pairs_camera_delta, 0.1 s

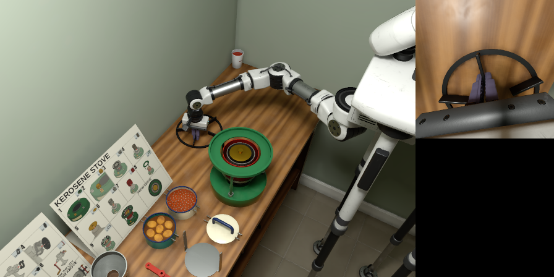R -53 -7 1665, 0 68 73, -97 -17 16, 5. Base. Camera 2042, -1 -67 -74

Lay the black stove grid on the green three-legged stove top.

position x=+0 y=-11 z=-12 rotation rx=+0.0 ry=+0.0 rz=+0.1 grip=-5
